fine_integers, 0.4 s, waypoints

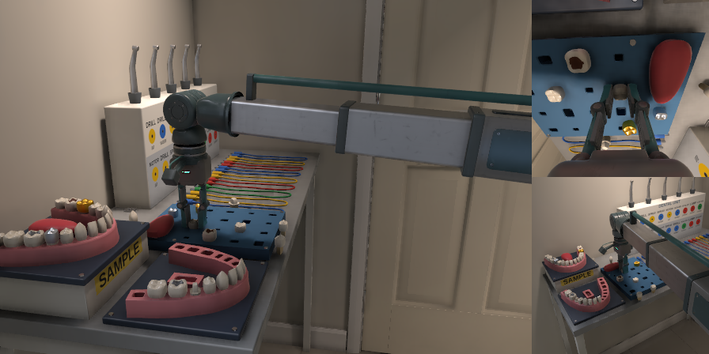R 852 -119 890, 0 0 -100, 100 0 0, 21. Base. Camera 538 674 1241, 19 -94 -30, -98 -20 -1
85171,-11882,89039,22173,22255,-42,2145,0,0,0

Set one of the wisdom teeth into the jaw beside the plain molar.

85153,-11783,92464,22271,22159,-44,2043,1,2,0
